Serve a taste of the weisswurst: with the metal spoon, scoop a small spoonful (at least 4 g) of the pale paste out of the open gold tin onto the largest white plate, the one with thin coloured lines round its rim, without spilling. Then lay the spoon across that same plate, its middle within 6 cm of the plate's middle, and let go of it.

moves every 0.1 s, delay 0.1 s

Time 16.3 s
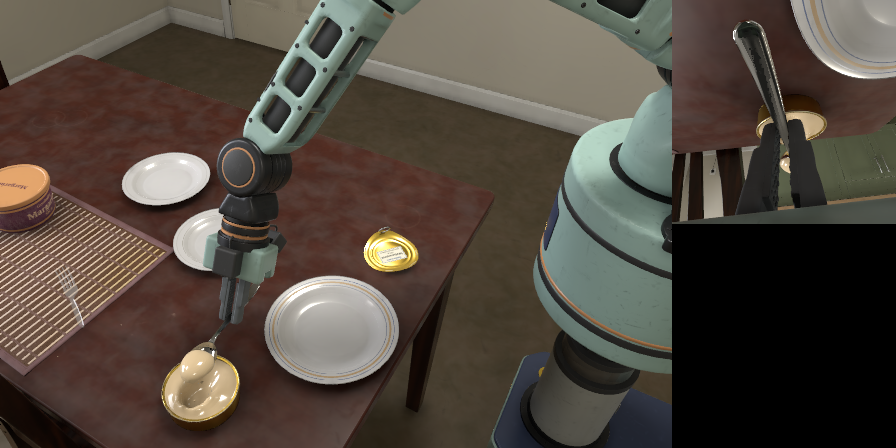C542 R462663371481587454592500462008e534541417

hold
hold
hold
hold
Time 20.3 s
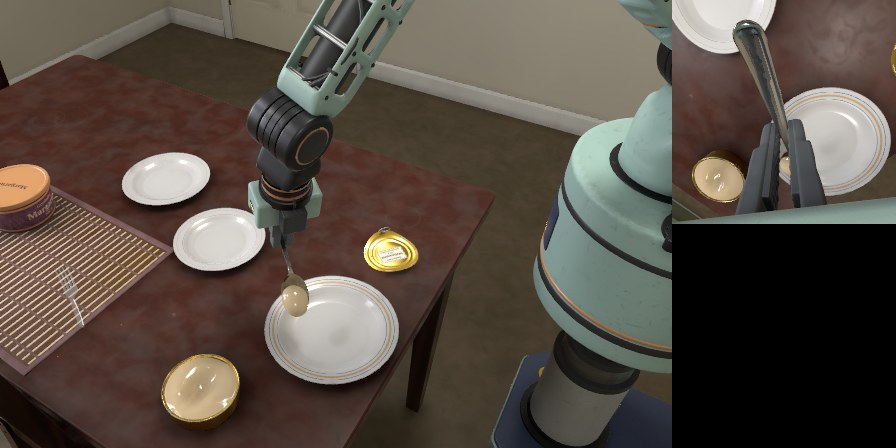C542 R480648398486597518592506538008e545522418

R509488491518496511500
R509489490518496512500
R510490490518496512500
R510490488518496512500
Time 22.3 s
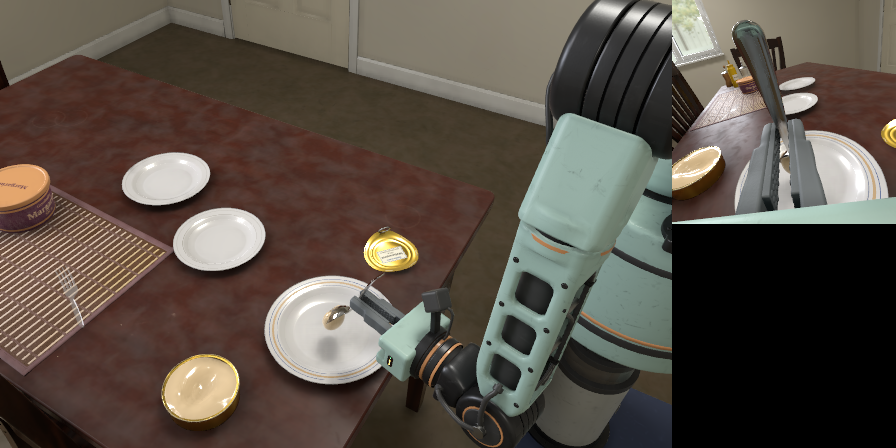C542 R503644375429495570570503572008e559553351

R508506494510498506500e494529496
R505504497506499504500e494519500
Re497508501
R501500500501499501500
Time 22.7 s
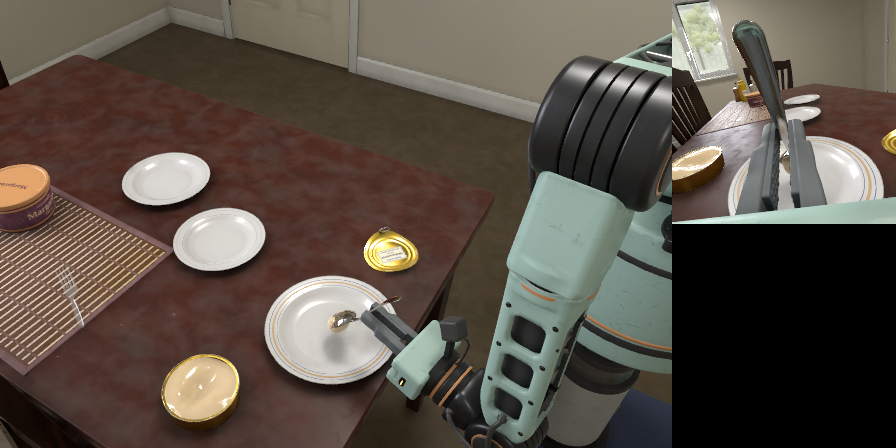C542 R506646372428482567568500573008e557565348

hold
hold
hold
hold
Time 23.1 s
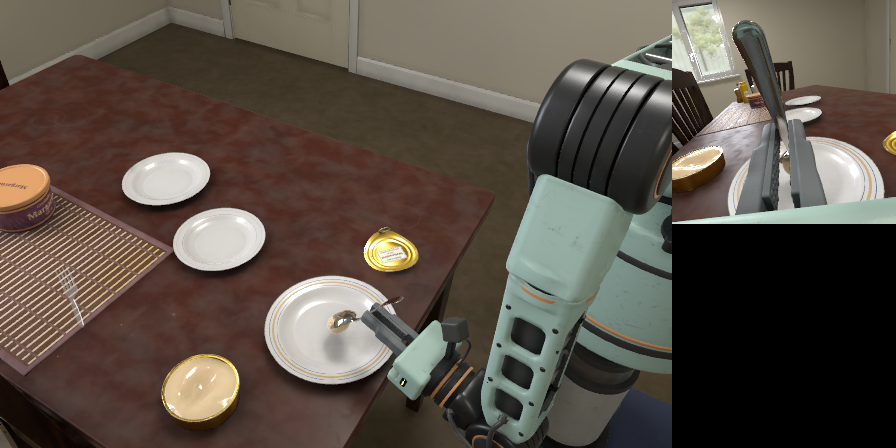C542 R506646372427480566567500574008e556565348

hold
hold
hold
hold
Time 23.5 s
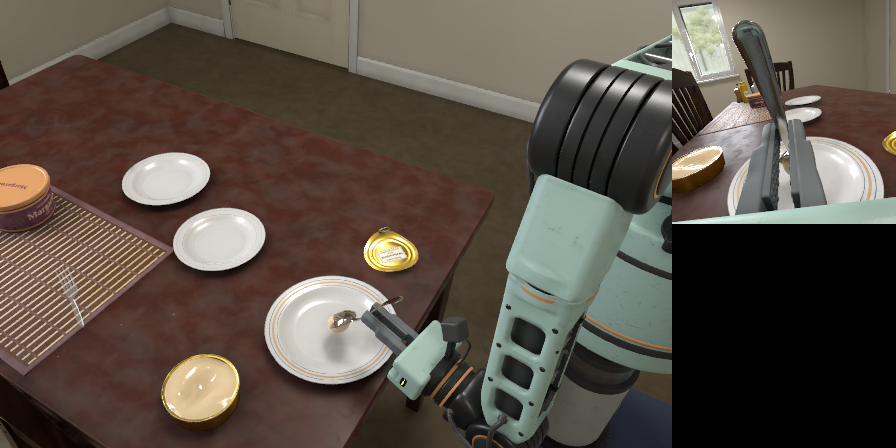C542 R506646372427480566567500574008e556565348

hold
R501501500501500501500
R502504499502501502500
R503509498503501503500
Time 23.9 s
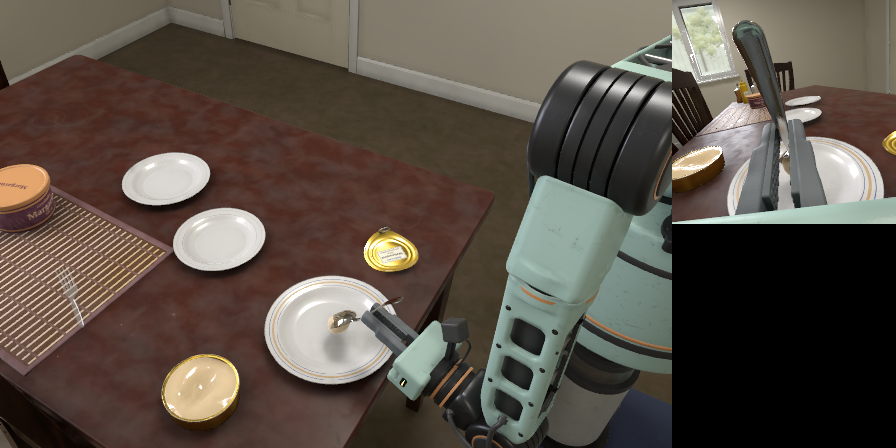C542 R506647372428480566567500574008e556566348

R503512497504500504500
R504515497504500505500e496527499
R503515497504500505500e495526501
R502513499503500503500e496523501
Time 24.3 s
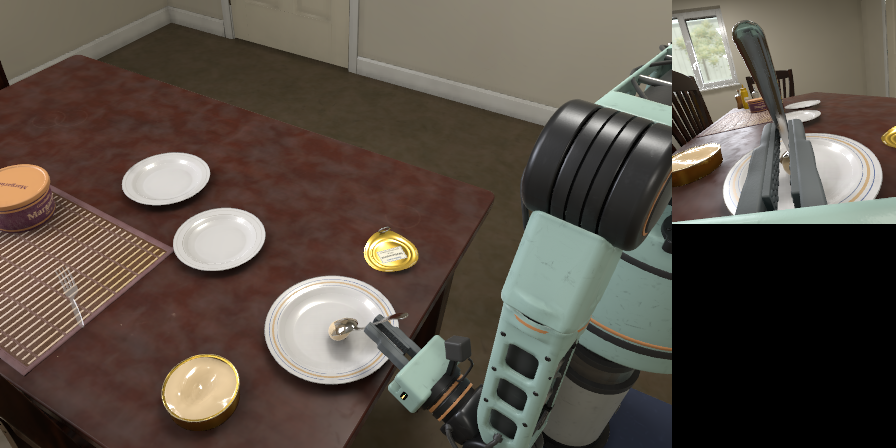C542 R508651371430473565568500573008e556574347

R502510499502499502500
R503508498501499501500
R503505498
R505502496e499502501
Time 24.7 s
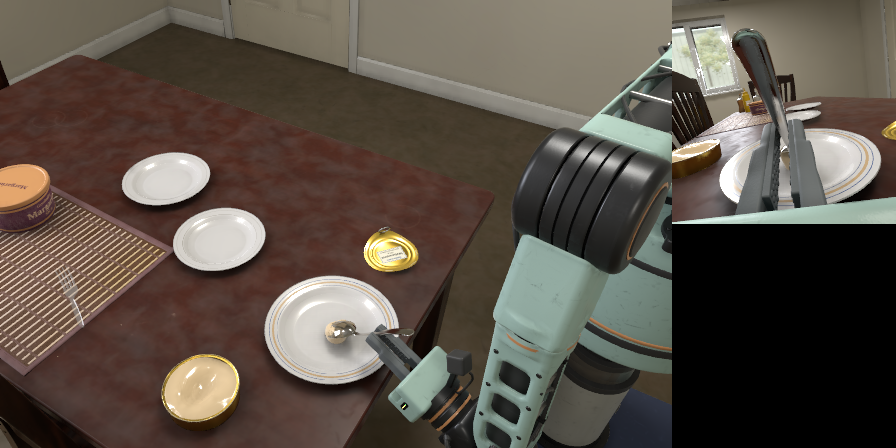C542 R509655371430469564567500574008e556581346

R506500495e497499503
R507498493499501499500e498497502
R508497493499501499500e501497499
R508497493498500498500
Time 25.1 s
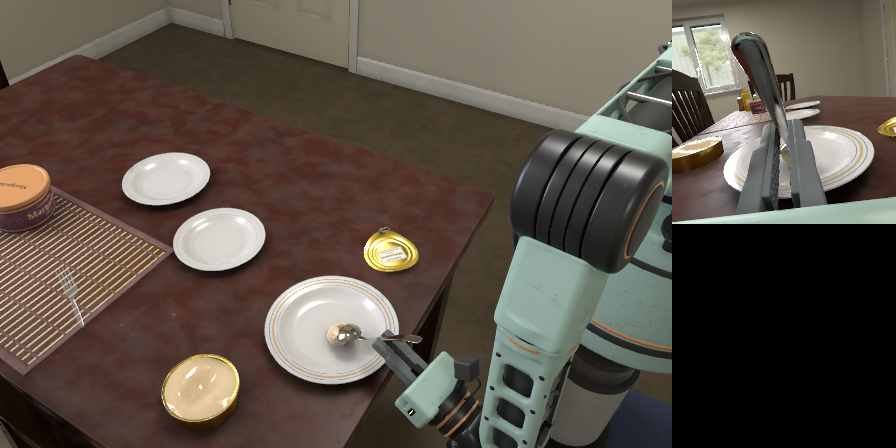C542 R510655369430469564568500574008e555581347

R508497493498500498500
R508497493497500497500
R509497492497500497500
R508496492497500497500
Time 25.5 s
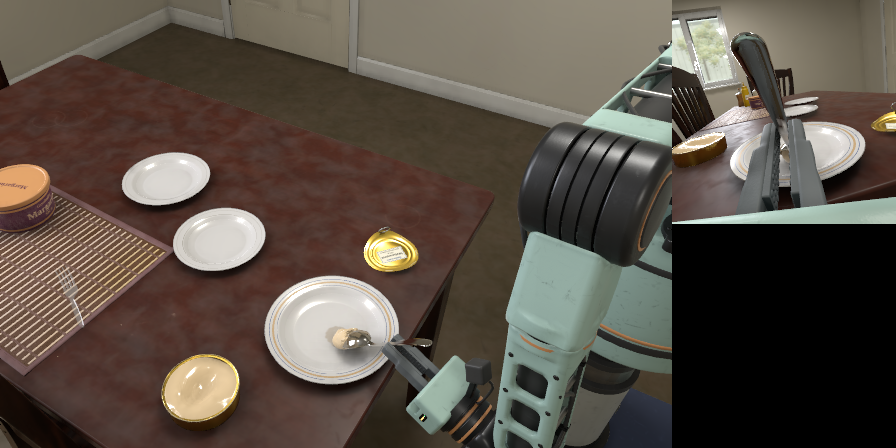C542 R514654366429474565568500573008e556579346

R508496493497500497500
R506498495
R504498497499500498500
hold
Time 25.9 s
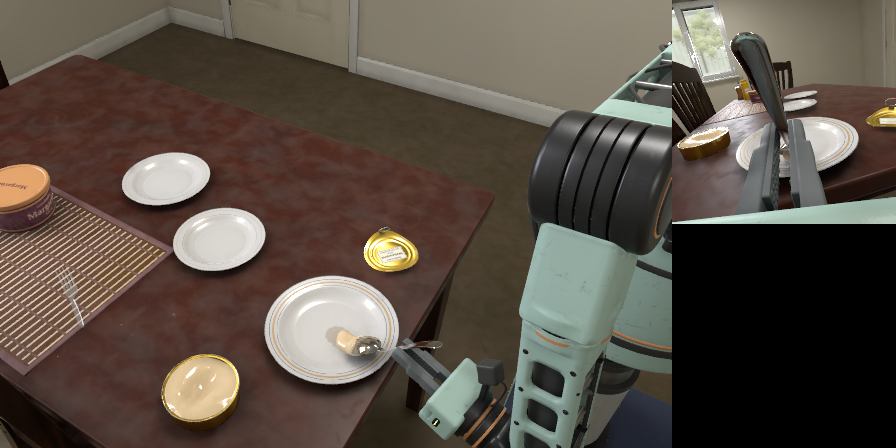C542 R516653363428479566568500574008e558575345

hold
hold
hold
hold
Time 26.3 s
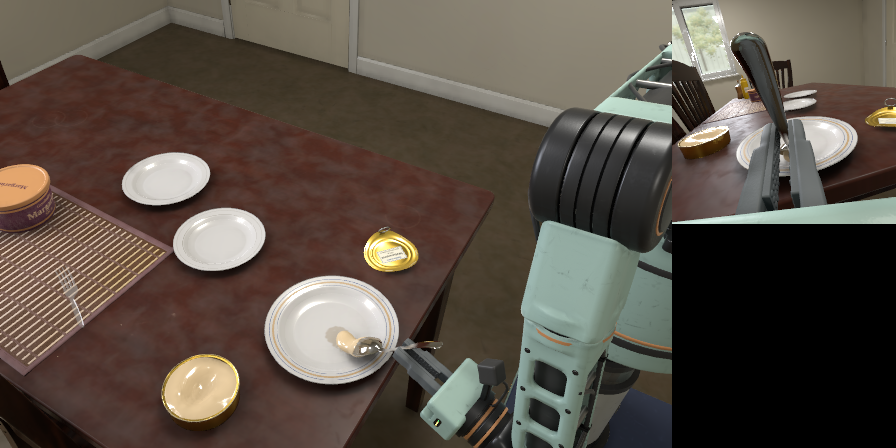C542 R517653363428480566568499574008e558574345

hold
hold
hold
hold
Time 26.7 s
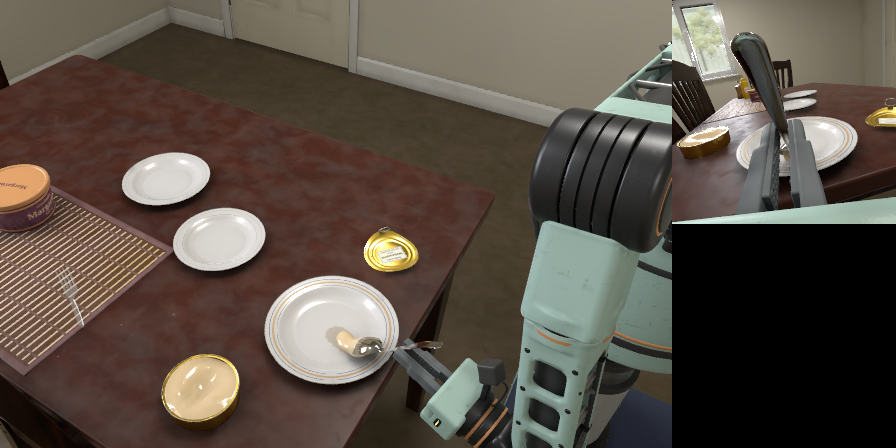C542 R517653363428480566568499574008e558574345

hold
R501498499497500498500
R503496498495500496500
R504493496494500494500
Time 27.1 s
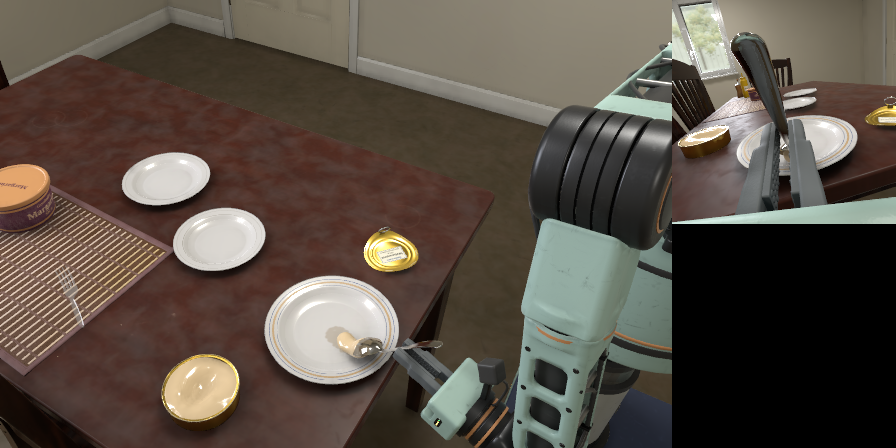C542 R517653363428482567568500574008e558574346

R506492495494500494500
R506492494495500495500
R505492496496500496500
R498496502496500496500e501486503
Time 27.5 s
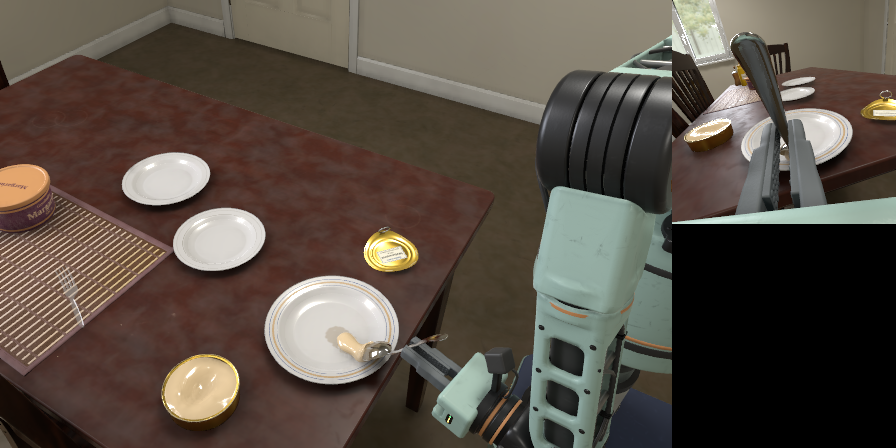C542 R519650361426492567568500574008e558566347

R491499509496500496500e502484503
R483501516496500496500e501485504
R478500520495500495500e503481504
R474497525494500494500e498477511
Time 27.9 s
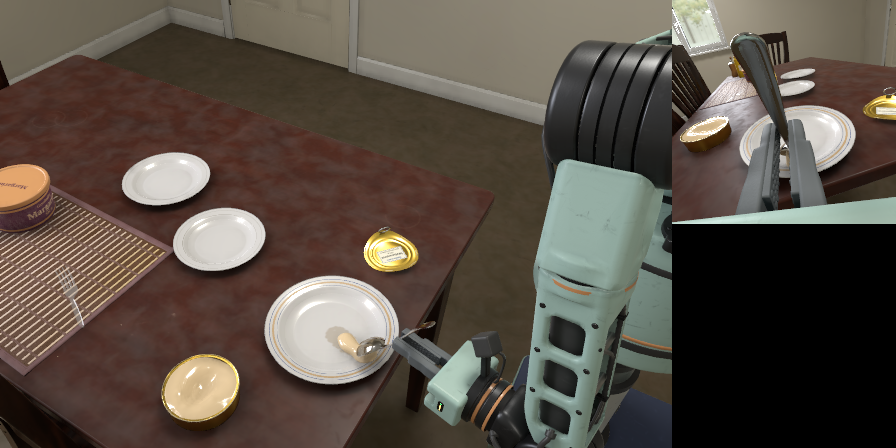C542 R515650365426500567567500574008e558560348

R471492527493500493500
R468487530492500491500
R467484530491500490500
R474485524492500491500
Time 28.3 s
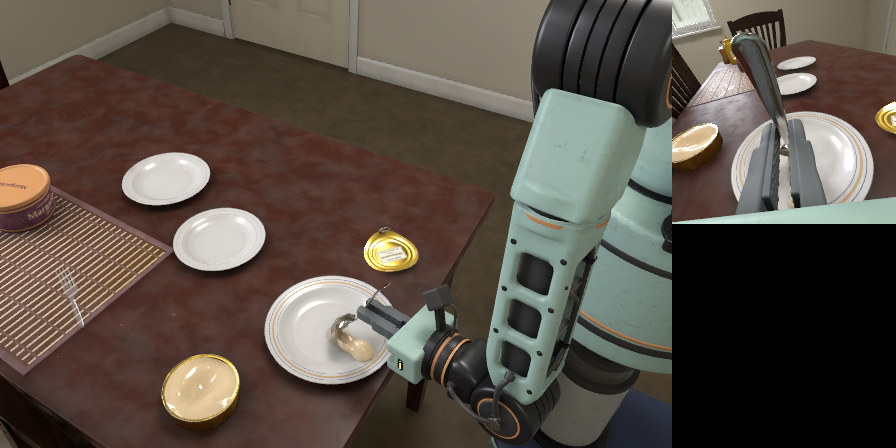C542 R503647375427513567568501574008e555550355

R483489517494500494500
R492495508497500496500
hold
R499499500500500500500
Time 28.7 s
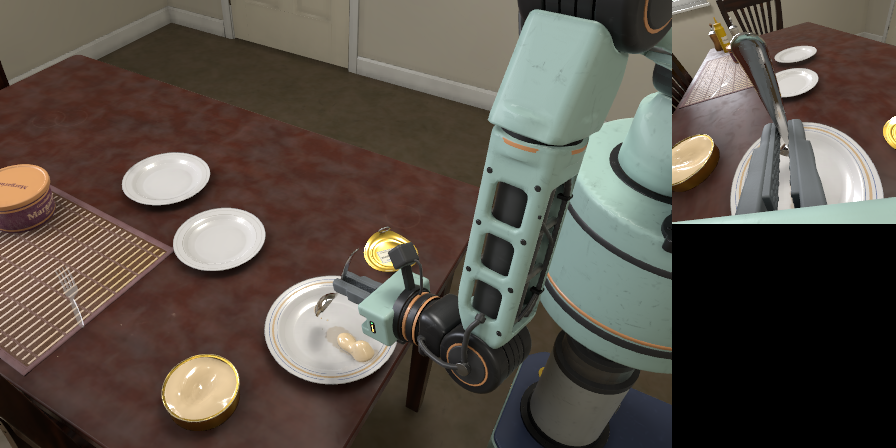C542 R497644381428524566568501574008e553539366

hold
hold
hold
hold
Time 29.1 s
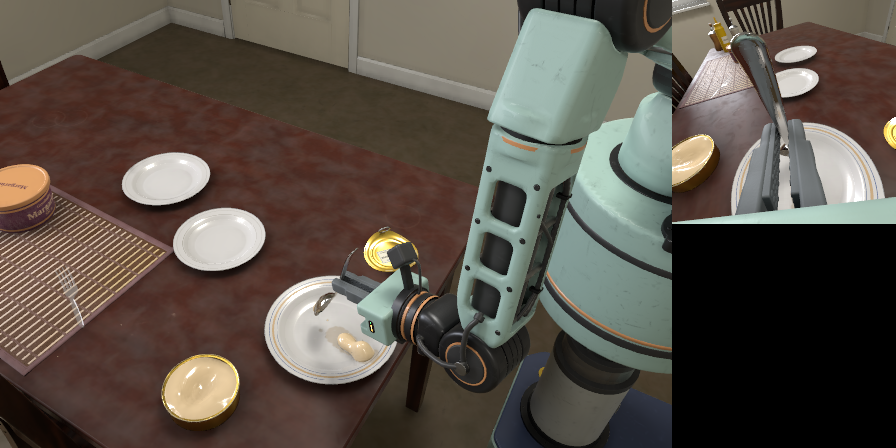C542 R497643381428524566568501574008e553539366

hold
hold
hold
hold
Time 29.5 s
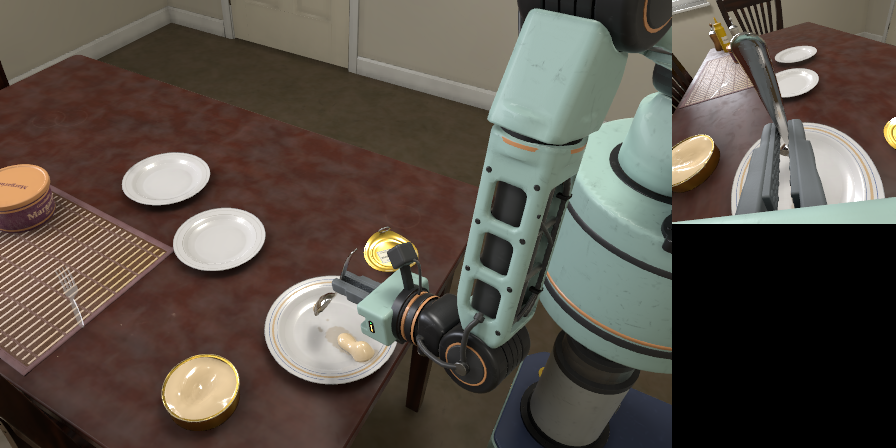C542 R497643381428524566568501574008e553539366

R499499501498501499500
R497499502495502497500
R494498505491504494500
R492498507487506491500
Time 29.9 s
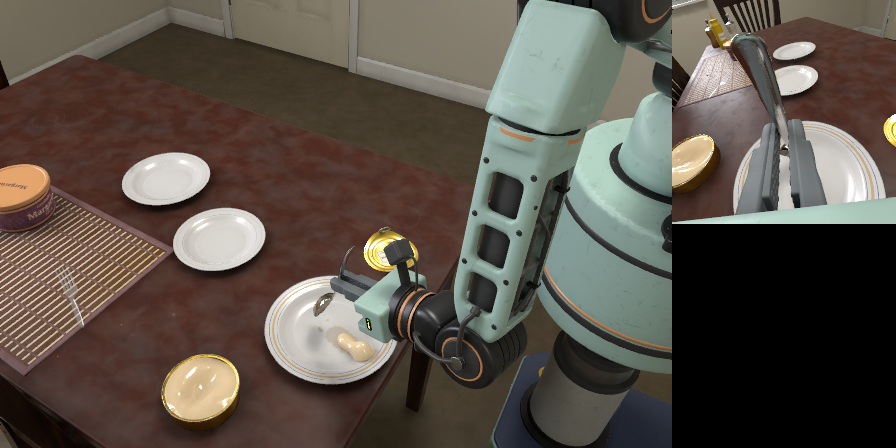C542 R496643381430528566569502572008e553538367

R490499508484508490500
R490500508483508489500
R490501509483508488500
R490502509483508488500
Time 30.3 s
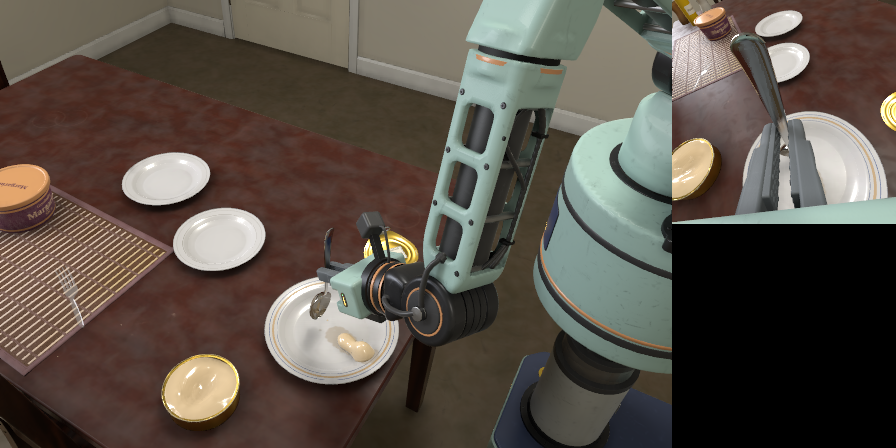C542 R492643384442550564576506564008e551530378

R490503509483508489500
R491505508483508489500
R492505508483508489500
R493506509482508489500
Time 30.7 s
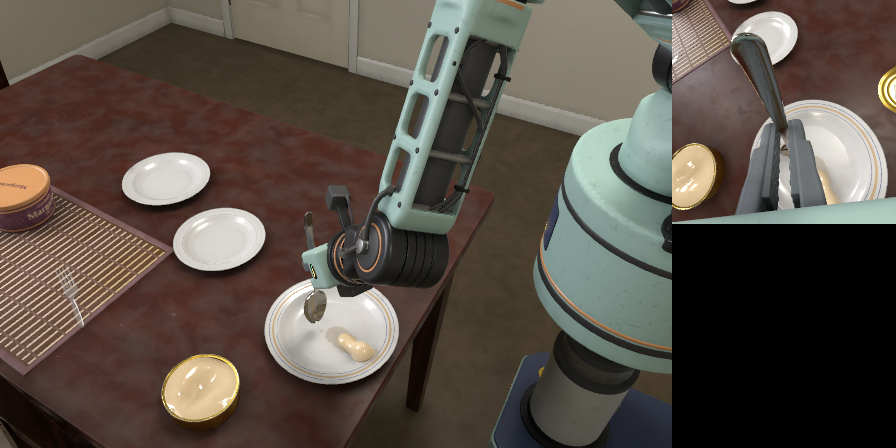C542 R489645387455568558583507556008e549524391

R493508508482509489500
R494509508483508489500
R496510507483508490500
R498510507483509491500
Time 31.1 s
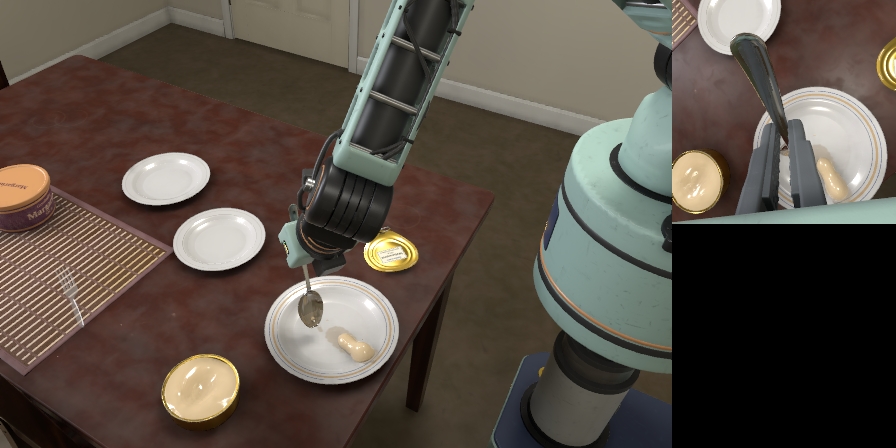C542 R486648391475587542590505543008e546523405

R500511506483510492500
R501512505483510493500
R503512505483511494500
R505512504483511495500e495509540
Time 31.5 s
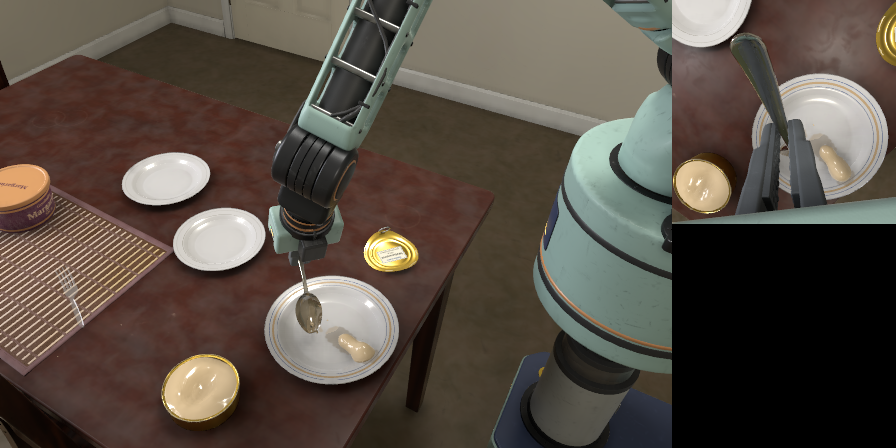C542 R486652393488596524595504530008e543525419

R507512503483512497500
R508513502483513498500
R510513501483513499500
R511514499483513499500
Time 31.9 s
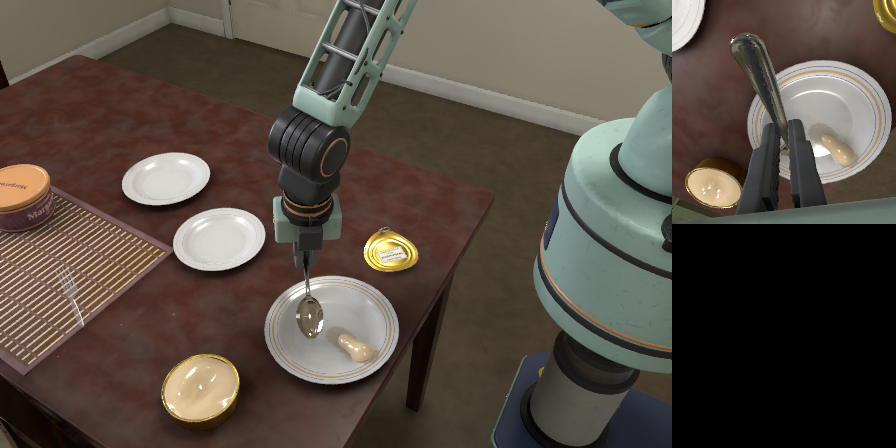C542 R488657394494600503599505513008e541528432

R511513498484514499500
R511513497484514499500
R511514496484514499500
R512515495483514500500
